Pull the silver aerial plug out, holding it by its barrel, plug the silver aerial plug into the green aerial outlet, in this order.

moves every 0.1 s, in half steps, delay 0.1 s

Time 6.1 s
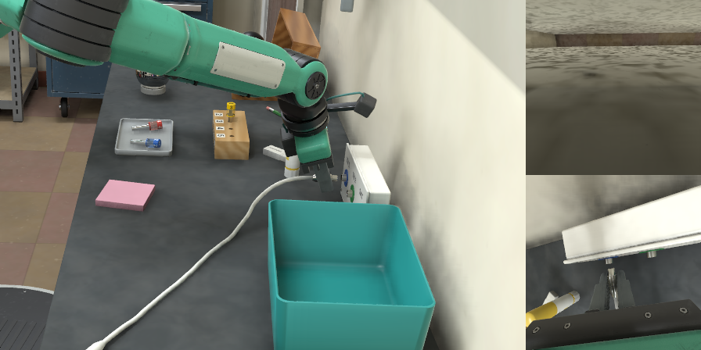C526 R535652553532590530507529405011e451568481 L544594615500600501488501401110e495548694

R499498469
R501498454
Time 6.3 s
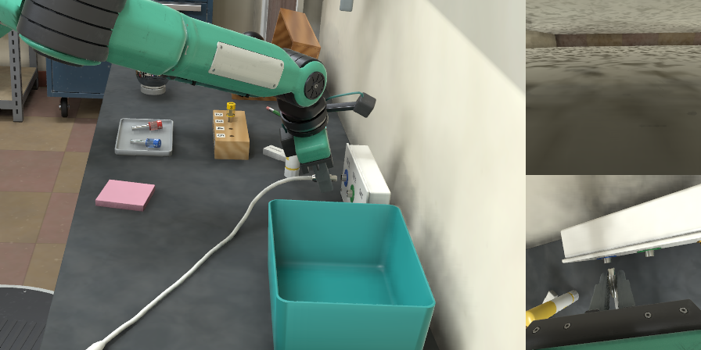C526 R535652551532590530507529405011e449568480 L544594615500600501488501401110e495548694

R503498451
R504498458
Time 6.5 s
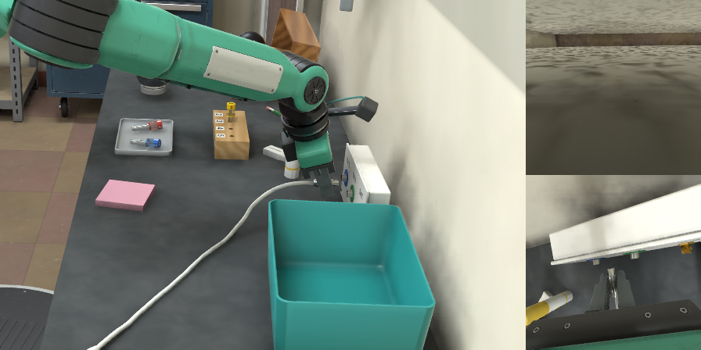C526 R536652545532590530507529405011e447569478 L544594615500600501488501401110e495548694

R504500471
R506498487
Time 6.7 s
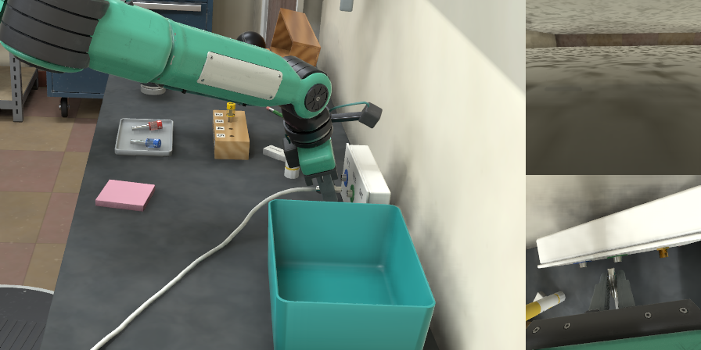C526 R537652541532590530507529405011e446569477 L544594615500600501488501401110e495548694

R505498498
hold
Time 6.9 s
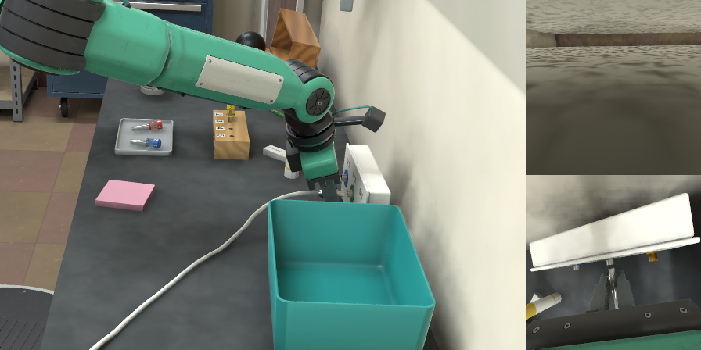C526 R537652540532590530507529405011e446569477 L544594615500600501488501401110e495548694

hold
R499496502
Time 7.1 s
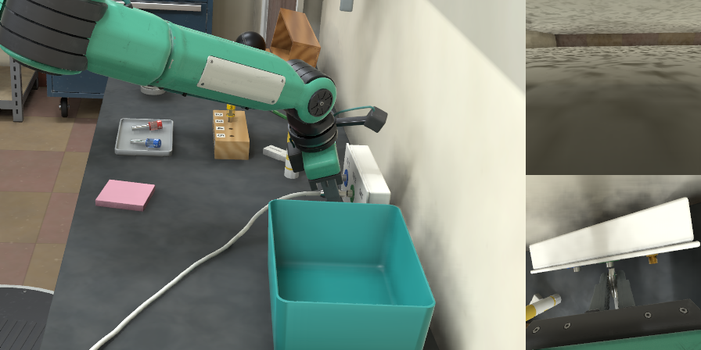C526 R538652540532590530507529405011e446569477 L544594615500600501488501401110e495548694

R502496501
R505496502
R507496503
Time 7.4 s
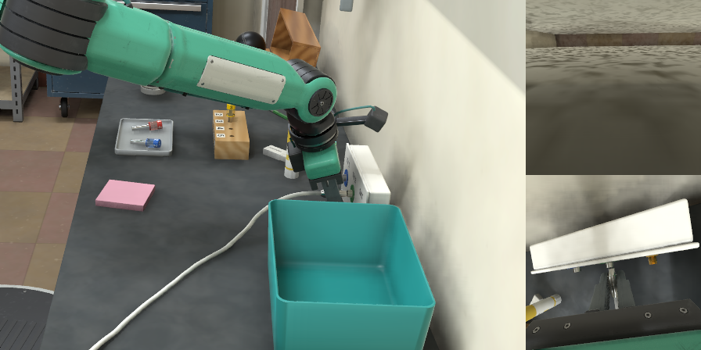C526 R538652540532590530507529405011e447569477 L544594615500600501488501401110e495548694

R508496501
L499500502
